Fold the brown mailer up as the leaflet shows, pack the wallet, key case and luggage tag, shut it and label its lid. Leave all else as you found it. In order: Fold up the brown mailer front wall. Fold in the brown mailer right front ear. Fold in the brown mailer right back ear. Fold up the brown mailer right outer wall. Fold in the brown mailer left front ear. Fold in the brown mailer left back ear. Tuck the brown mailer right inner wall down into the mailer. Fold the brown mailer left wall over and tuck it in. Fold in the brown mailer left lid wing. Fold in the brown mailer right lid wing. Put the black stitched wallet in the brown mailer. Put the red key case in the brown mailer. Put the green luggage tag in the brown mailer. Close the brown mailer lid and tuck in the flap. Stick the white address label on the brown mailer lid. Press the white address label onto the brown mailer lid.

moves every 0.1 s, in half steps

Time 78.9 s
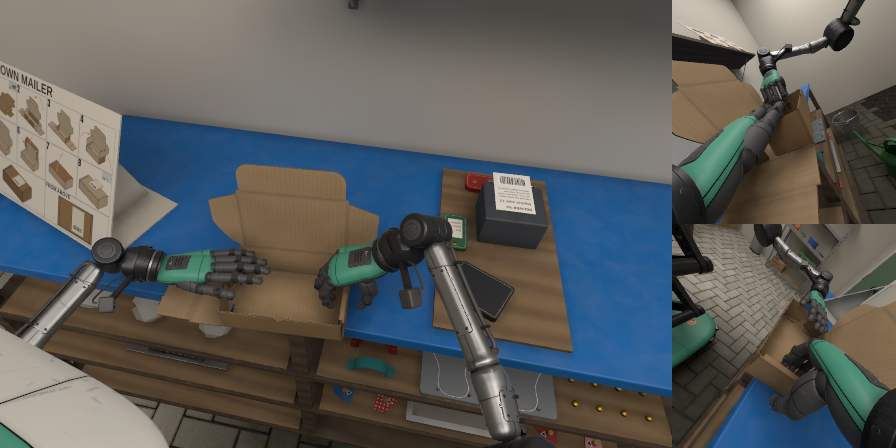C548 R504667355493600501401493510039t515520624i521574625m504574625r487575621l472577609e551638278 L448678361556582489417555494030t556396575i527356596m504347602r483355597l460377585e364660295

R510472498505504535500
R508474499505506540500
R508474499505506540500
R509476496505506540500
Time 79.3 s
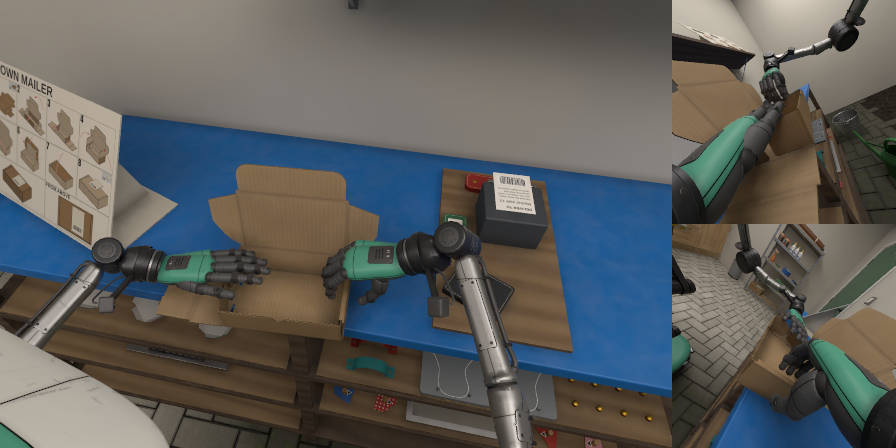C548 R505662355468595505406468513039t515520624i521574625m504574625r487575621l472577609e552642273 L448678361556582489417555494030t556396575i527356596m504347602r483355597l460377585e364660295

R515482495506504537500
R526500495504506538500
R526516495503504531500
R515528495502502519500
